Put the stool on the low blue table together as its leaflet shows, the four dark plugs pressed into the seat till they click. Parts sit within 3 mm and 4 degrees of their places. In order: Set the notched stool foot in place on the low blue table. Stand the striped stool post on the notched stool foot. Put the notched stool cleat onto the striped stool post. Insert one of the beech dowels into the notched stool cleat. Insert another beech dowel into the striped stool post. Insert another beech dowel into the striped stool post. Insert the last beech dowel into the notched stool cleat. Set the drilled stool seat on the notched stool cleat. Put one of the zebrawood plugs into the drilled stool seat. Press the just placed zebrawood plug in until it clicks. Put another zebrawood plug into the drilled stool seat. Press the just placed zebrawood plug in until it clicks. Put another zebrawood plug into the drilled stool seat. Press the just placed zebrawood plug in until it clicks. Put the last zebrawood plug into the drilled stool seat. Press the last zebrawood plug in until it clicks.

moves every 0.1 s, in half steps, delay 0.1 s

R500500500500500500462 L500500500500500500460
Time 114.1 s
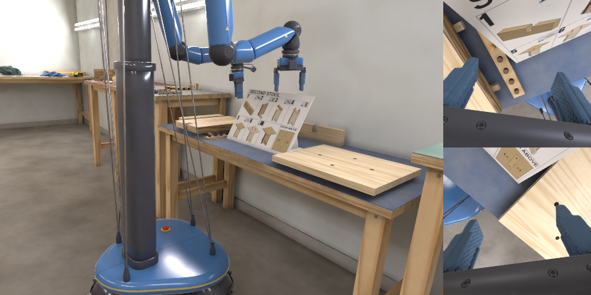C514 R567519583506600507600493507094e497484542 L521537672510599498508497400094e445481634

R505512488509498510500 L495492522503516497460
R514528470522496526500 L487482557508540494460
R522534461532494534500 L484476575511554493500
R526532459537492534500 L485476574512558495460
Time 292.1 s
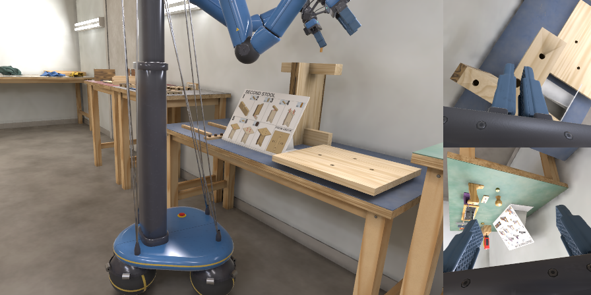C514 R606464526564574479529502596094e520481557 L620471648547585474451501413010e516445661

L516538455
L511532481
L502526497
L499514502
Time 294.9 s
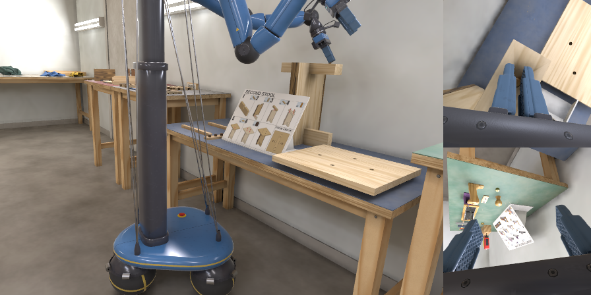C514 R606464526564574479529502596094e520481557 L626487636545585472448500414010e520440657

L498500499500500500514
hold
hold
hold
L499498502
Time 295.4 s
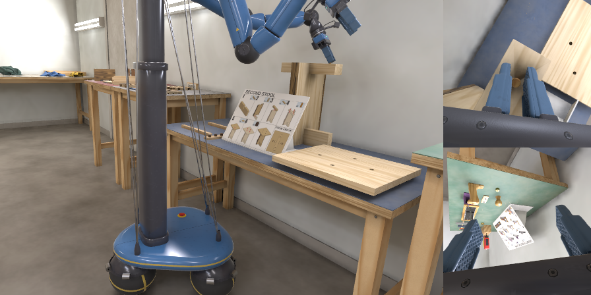C514 R606464526564574479529502596094e520481557 L626487636545585472448500414024e520440657

L495478506
L491454516
L490450545498496499500
L492460581497490498500
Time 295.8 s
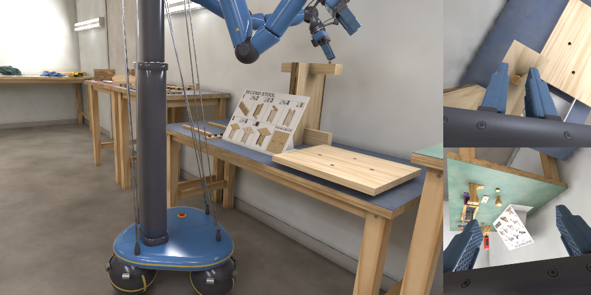C514 R606464526564574479529502596094e520481557 L625480638546585473449500414024e518442660

L492470606498488496500
L489478616498488496500
L481490617500486497500
L475496615501486498500
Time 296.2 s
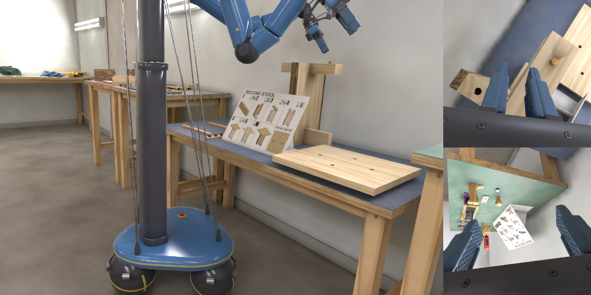C514 R606464526564574479529502596094e520481557 L622474662551583476457500410024e515447671

L467504612501488498500
L461510610501488498500
L453522605502488501500
L448532601502490501500
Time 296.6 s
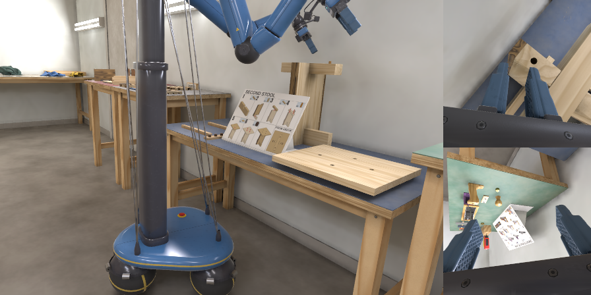C514 R606464526564574479529502596094e520481557 L614476687554582482466501406024e508453681

L443542595502490501500
L439552587502490504500
L434562576502492504500
L433570565502494504500
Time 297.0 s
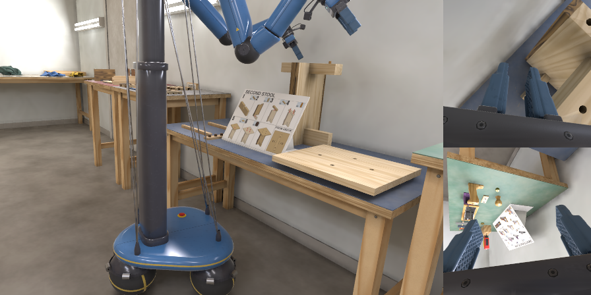C514 R606464526564574479529502596094e520481557 L601486707553583486473502404024e497462687

L431578554499494504500
L429582542499494504500
L430588531499494504500
L431592519499496504500
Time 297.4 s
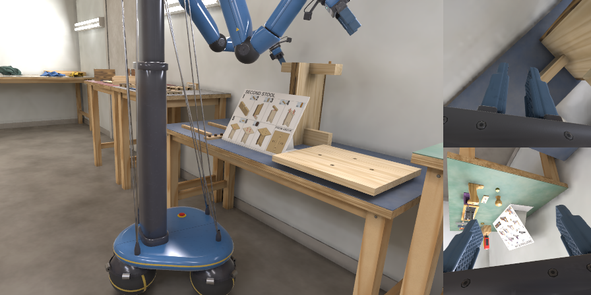C514 R606464526564574479529502596094e520481557 L586504718551585489477501403024e485471688

L430594508499496504500
L428594500499496502500
L431594489499496502500
L431592482499496502500
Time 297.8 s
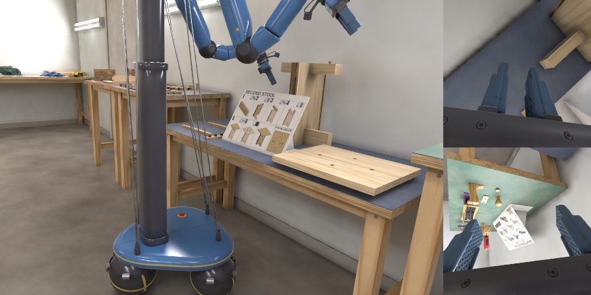C514 R606464526564574479529502596094e520481557 L570526720550586489480499402024e471479683

L430590474
L430588466500496500500
L430584464500496500500
L428580457498496499500
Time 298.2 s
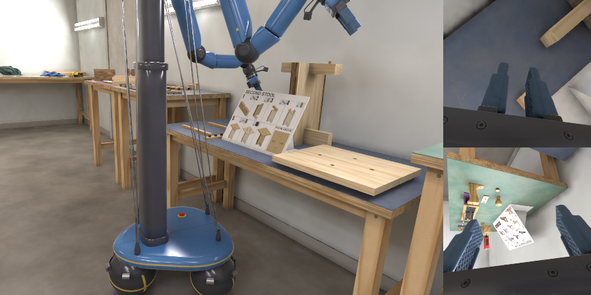C514 R606464526564574479529502596094e520481557 L555546713550586490483498401024e458484674

L425574453500496497500
L425570450502494497500
L429568451502494497500
L437564454500494497500
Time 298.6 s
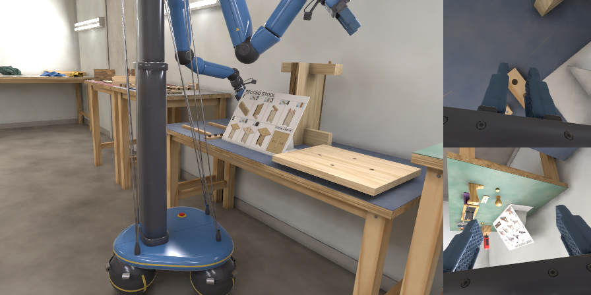C514 R606464526564574479529502596094e520481557 L538562703552585492487499401024e443486665

L462560467500496497500
L495558484
L511550495
L507536500
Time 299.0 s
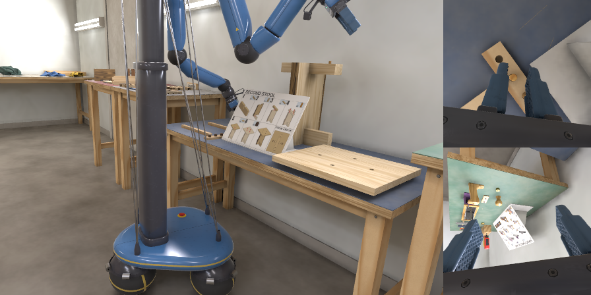C514 R605464526564574479529502596094e520481557 L532576696553584493489499401024e443486664

L502520501
hold
hold
hold
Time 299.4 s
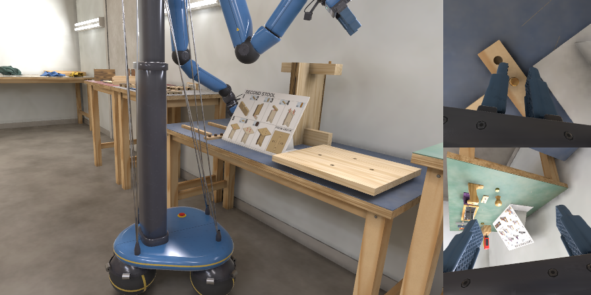C514 R606464526564574479529502596094e520481557 L533580697553584493489499401024e445486665

L500508500
L500516500502500501500
L500518500
L500518500500500500475
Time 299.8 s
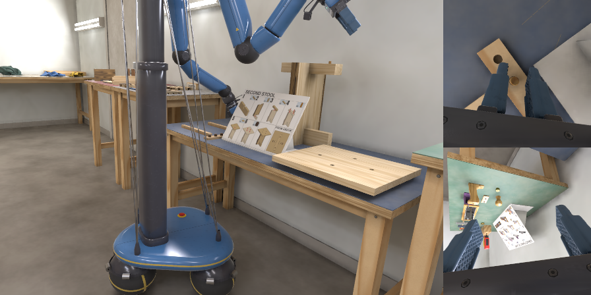C514 R606464526564574479529502596094e520481557 L533582697553585494489500401024e446486666

L500510500
hold
hold
hold
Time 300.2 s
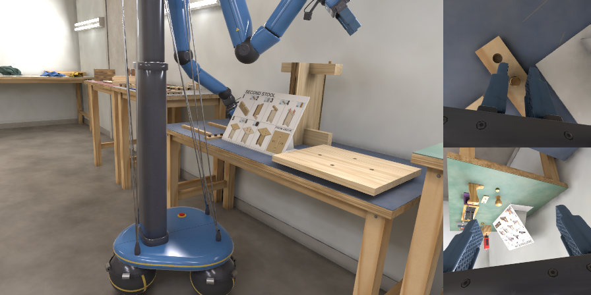C514 R606464526564574479529502596094e520481557 L533584697553585494489500401018e447486667

hold
L500498500
L500482500
L498462499
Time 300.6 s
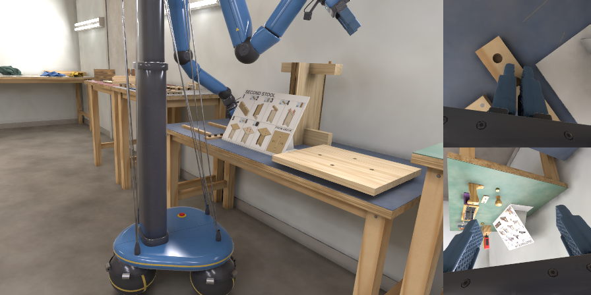C514 R606464526564574479529502596094e520481557 L533583697553585494489500401010e446486666

L493448500
L492440504
L511432515496496499500
L533426529491494498500
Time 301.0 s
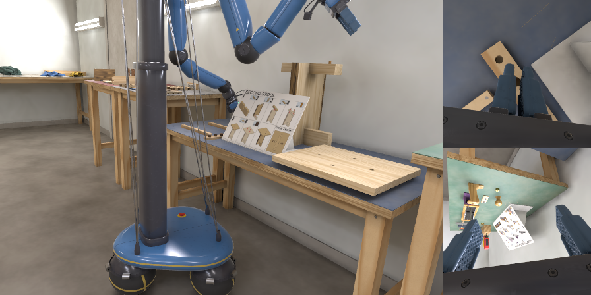C514 R606464526564574479529502596094e520481557 L532571697553585494489499401010e440486663

L556424541491494496500
L568424545491494496500
L573420546492494494500
L571416545493496492500
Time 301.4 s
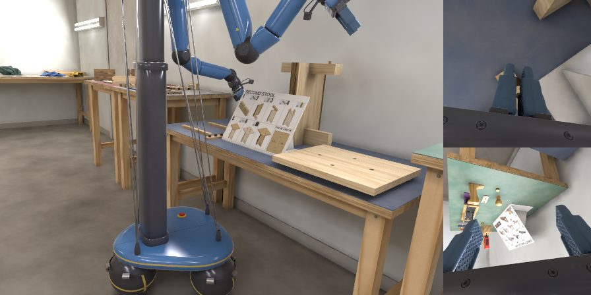C514 R606464526564574479529502596094e520481557 L545554706556582491494493400010e449486669

L568412540496500492500
L568408535498502493500
L570408529499502494500
L571408522500502493500
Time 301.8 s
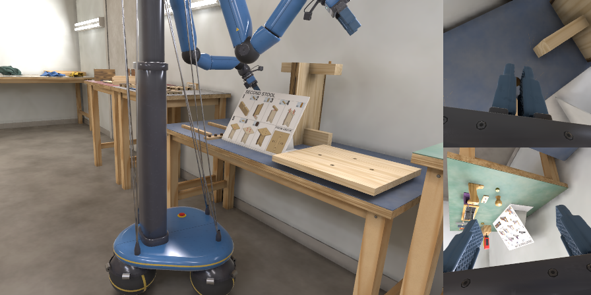C514 R606464526564574479529502596094e520481557 L560534715560579489494490401010e461483677

L571408515502504494500
L571406508502506494500
L571408498504508495500
L572410486504510498500
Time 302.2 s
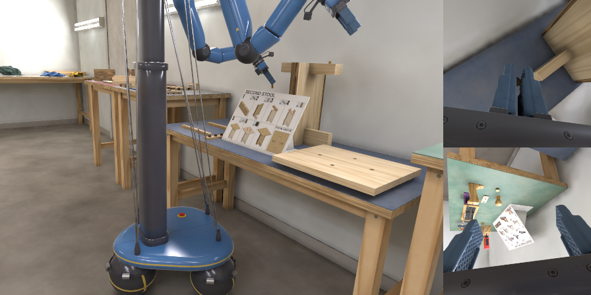C514 R606464526564574479529502596094e520481557 L576513718563576487490492401010e474478683

L575414473504508498500
L574418463504508498500
L571426450504510501500
L569430439505510504500
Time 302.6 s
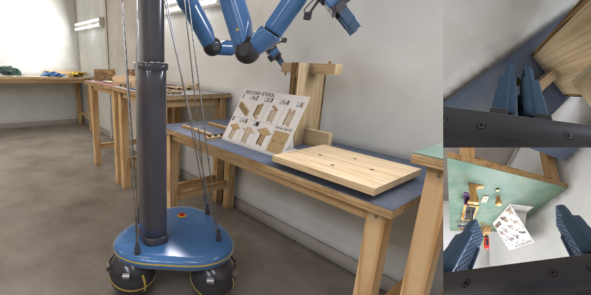C514 R606464526564574479529502596094e520481557 L593495711563576486483495402010e488469686

L566436427505508506500
L561442421504508508500
L554450413504508508500
L550456408504508508500
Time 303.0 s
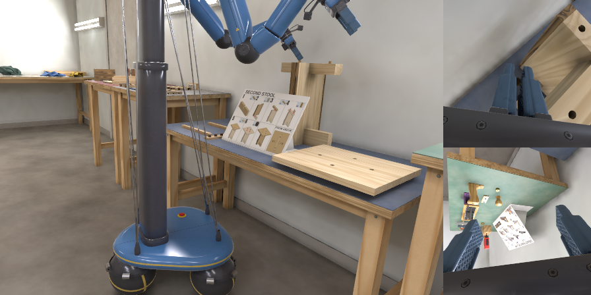C514 R606464526564574479529502596094e520481557 L607481695558580484477498403010e503459681

L544462403506506509500
L537470406506506509500
L531494434504504505500
L525518466
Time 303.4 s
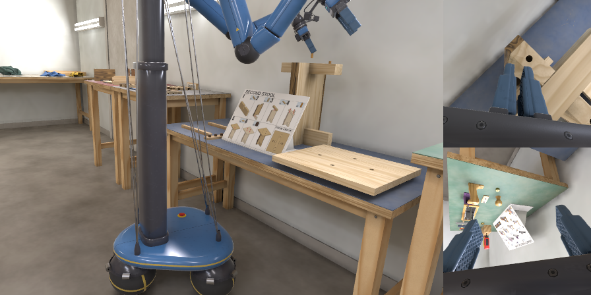C514 R606464526564574479529502596094e520481557 L617474674552584485472500404010e512450672

L514528488500500500500
L506524499
L500512503
hold
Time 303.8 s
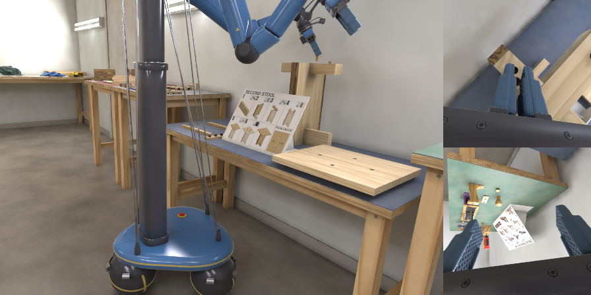C514 R606464526564574479529502596094e520481557 L620480672551585485472500404010e513450671

hold
L498500499
L500500500
L506500499
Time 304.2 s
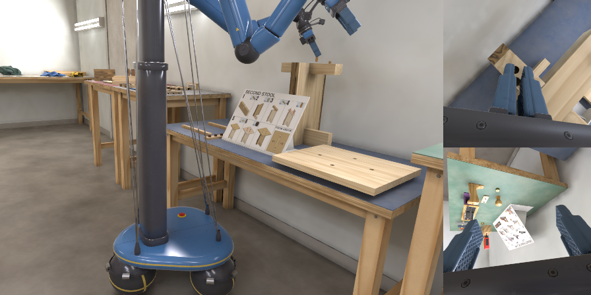C514 R606464526564574479529502596094e520481557 L620480672551585485472500404010e513450671

L508500499
L508502496
L508502496
L511502495
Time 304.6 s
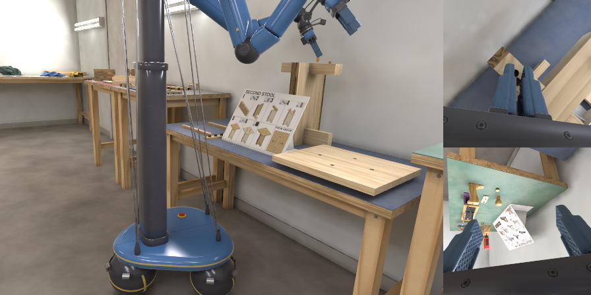C514 R606464526564574479529502596094e520481557 L622480671551585485472500404010e514448671

L511502495
L507502498
L503506500
L501510498
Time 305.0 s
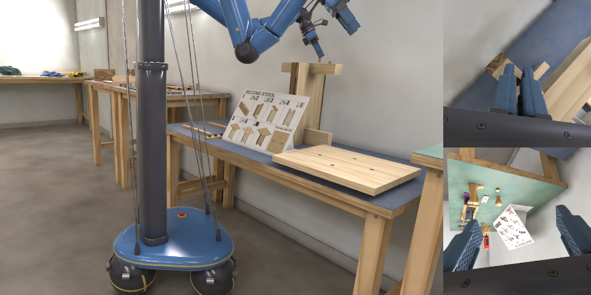C514 R606464526564574479529502596094e520481557 L624481670551585485472500404010e515446671

L500512500
L500510500
L498512499
L498512499
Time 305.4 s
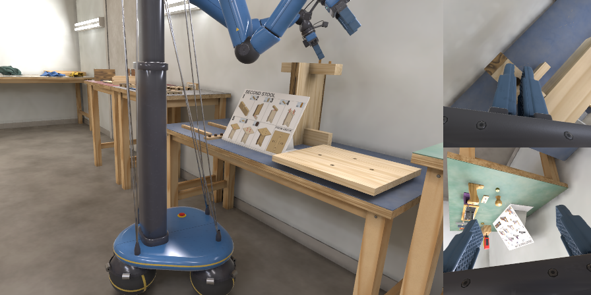C514 R606464526564574479529502596094e520481557 L624483670551584485472500404010e515446671

L498510499
L498510499
L498510499
L498510499
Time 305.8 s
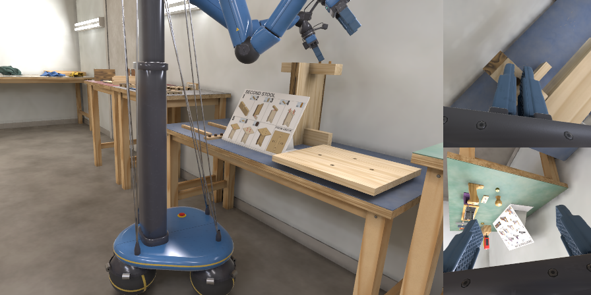C514 R606464526564574479529502596094e520481557 L624486670552584485472500404010e515447671

L498506499
hold
L498504499502500501500
hold
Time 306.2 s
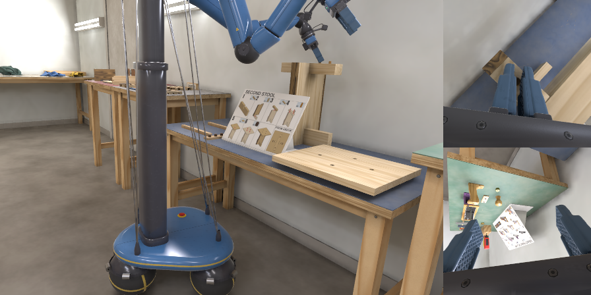C514 R606464526564574479529502596094e520481557 L624487670552584485472500404010e515447671

hold
L498502499499500502514
L497498500
L491474506
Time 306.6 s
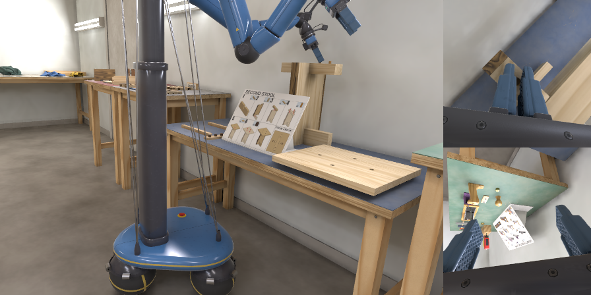C514 R606464526564574479529502596094e520481557 L624487670551585486472501404010e515447671

L483448517501500498500
L471444550502500494500
L459460584500498493500
L448480601502498494500
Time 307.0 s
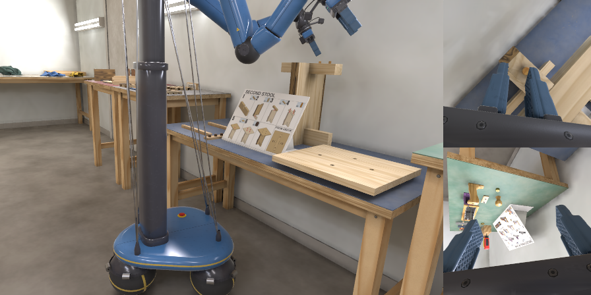C514 R606464526564574479529502596094e520481557 L618476681555583487473502404024e511451675

L441498603502498494500
L436518597
L431532588499500502500
L426546574498500503500
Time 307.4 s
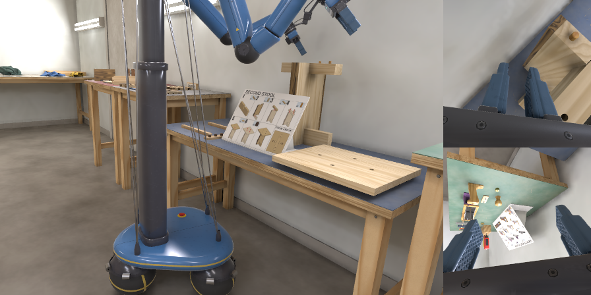C514 R606464526564574479529502596094e520481557 L604479702556582488474503404024e500460684

L421560564496500505500
L421572551494500508500
L423580540494500508500
L426588530492500507500
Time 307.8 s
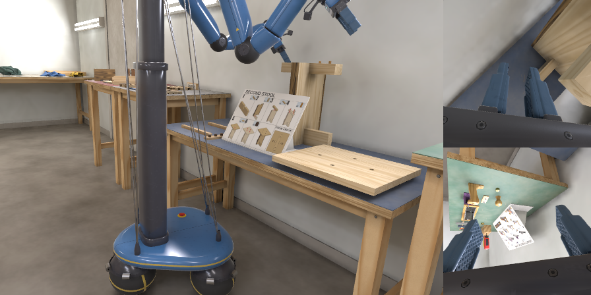C514 R606464526564574479529502596094e520481557 L586495714553584484474499404024e488469688

L427592521490500507500
L428594510488500509500
L428596500490500507500
L430596491491498506500
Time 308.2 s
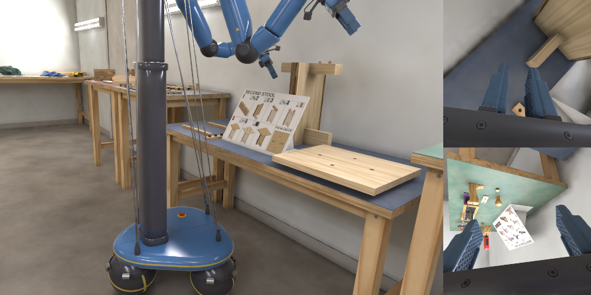C514 R606464526564574479529502596094e520481557 L570516717548585477474489404024e476476686

L430596484491496506500
L432594478492496507500
L432594470492496507500
L432592465494494505500
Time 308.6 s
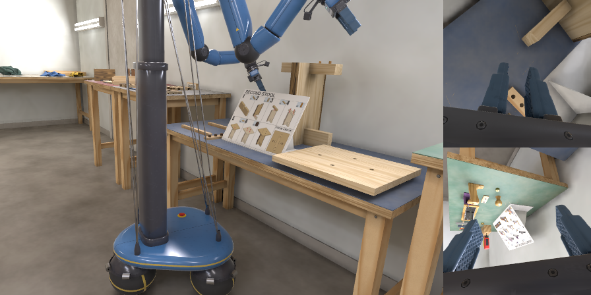C514 R606464526564574479529502596094e520481557 L555537712545585473477482404024e464481680

L432590460496494502500
L432586458499494502500
L430582454503492502500
L428578450508492499500
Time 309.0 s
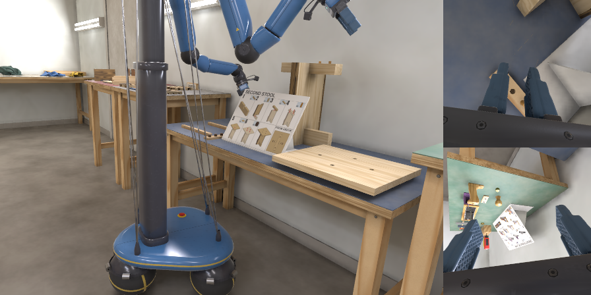C514 R606464526564574479529502596094e520481557 L540557702545586475483480403024e451485671

L426570448514492495500
L429556451522492491500
L442542457527492487500
L472542474520496490500
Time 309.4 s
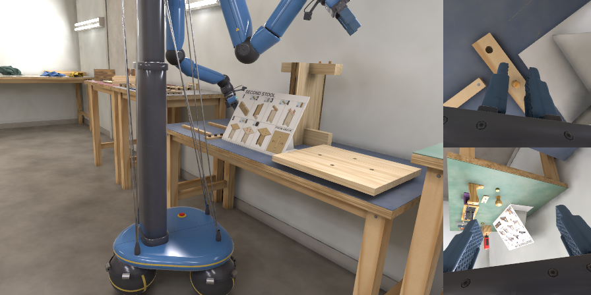C514 R606464526564574479529502596094e520481557 L525570691551585491488496401024e433486658

L500548490508498496500
L510544500
L507532500
L502516501
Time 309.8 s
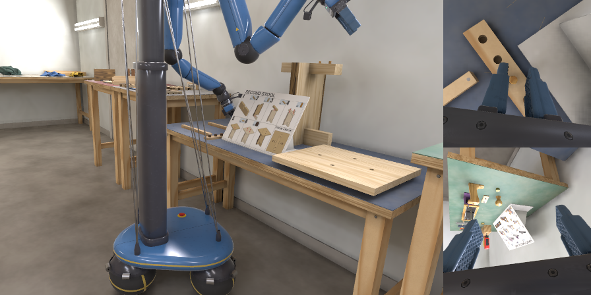C514 R606464526564574479529502596094e520481557 L525579690553585494489500401024e436486660

hold
hold
hold
L500500500
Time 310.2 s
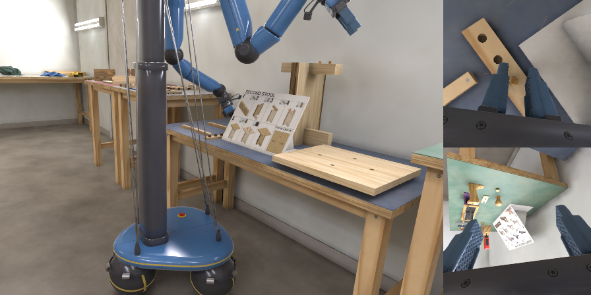C514 R606464526564574479529502596094e520481557 L525580690553585494489500401024e436486660

hold
L502506501
L500512500
L500516500
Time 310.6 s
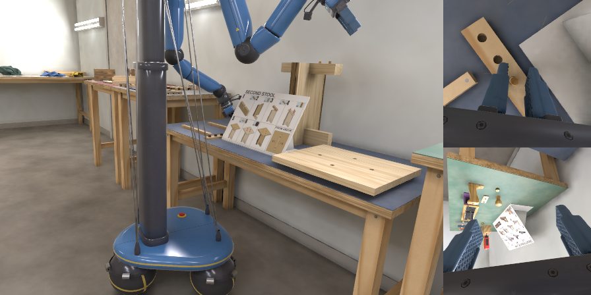C514 R606464526564574479529502596094e520481557 L525581690553585494489500401024e437486661

L502518501
L502514501500500500476
hold
hold
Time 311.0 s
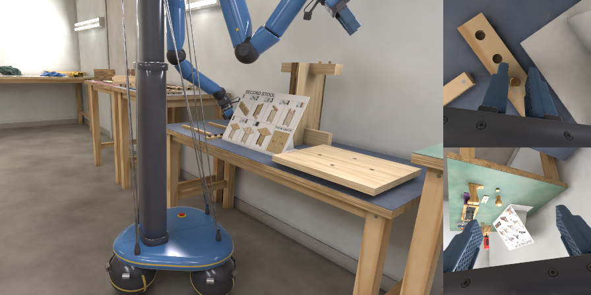C514 R606464526564574479529502596094e520481557 L525584690553585494489500401024e439486662

L500500500
hold
hold
L500490500
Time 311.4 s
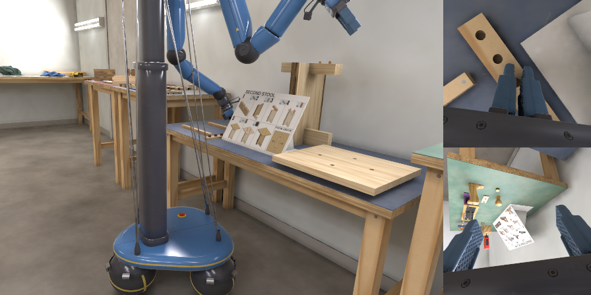C514 R606464526564574479529502596094e520481557 L525584690553585494489500401010e439486662

L500472500
L497456500
L492446501
L495434506501502498500
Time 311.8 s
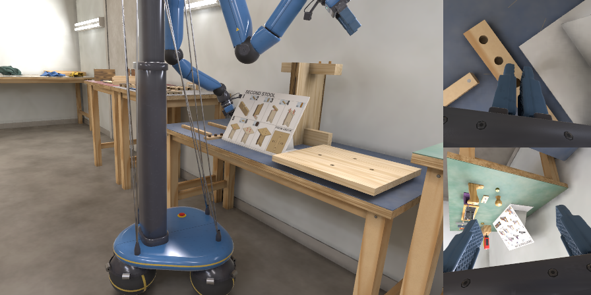C514 R606464526564574479529502596094e520481557 L525575691553585494489500401010e434486659

L509420519
L522412531501504498500
L534406538502508497500
L540400537501508498500
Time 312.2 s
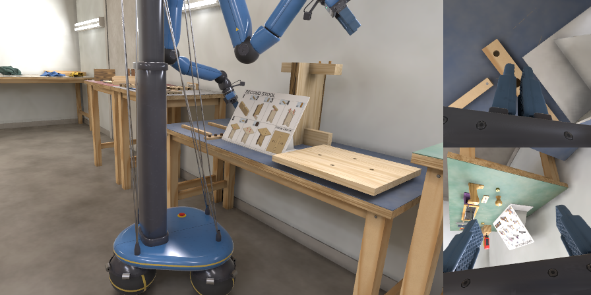C514 R606464526564574479529502596094e520481557 L529556696554584493485502401010e433486658

L539394531500508500500
L534392518498510499500
L533390502496512499500
L533392485494514501500
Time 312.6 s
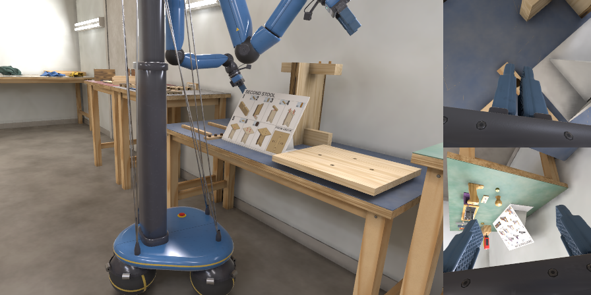C514 R606464526564574479529502596094e520481557 L536532701554584489478501402010e439486662

L535396469492518501500
L540404455490520503500
L547410443489520505500
L551420433489520505500
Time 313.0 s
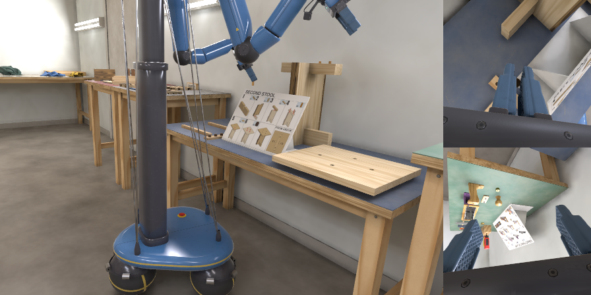C514 R606464526564574479529502596094e520481557 L545510691550584476465494406010e450486668

L556428427492520504500
L563434425498518503500
L569440426499516502500
L570444428499512502500
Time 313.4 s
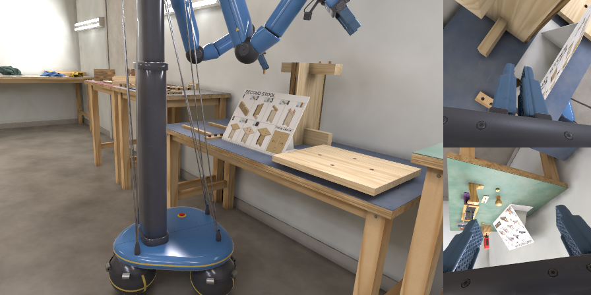C514 R606464526564574479529502596094e520481557 L559495675543584468453491412010e466482672

L572446429502508501500
L574446430506506499500
L572444432508504496500
L570442432508502493500
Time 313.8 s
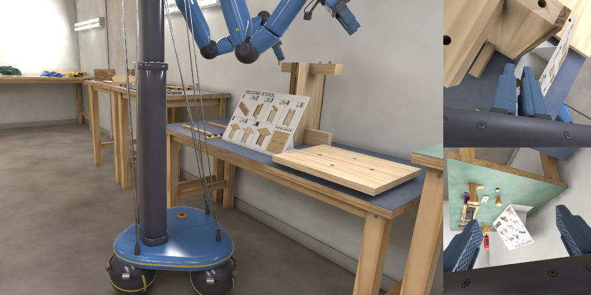C514 R606464526564574479529502596094e520481557 L576483660542585469448494415010e484475669

L567442432508502493500
L557462443505500494500
L542496464504500495500
L525520483
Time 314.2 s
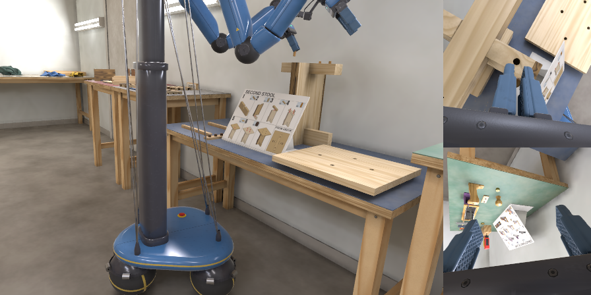C514 R606464526564574479529502596094e520481557 L588476647545585472448500415010e494469663

L509526494
L500520500
hold
hold
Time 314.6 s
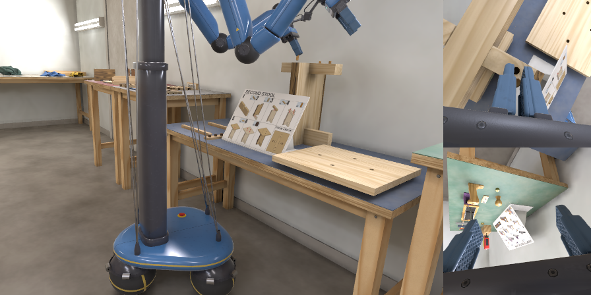C514 R606464526564574479529502596094e520481557 L590480647545585472448500415010e493469663

hold
L501500498
L502500497
L505500496
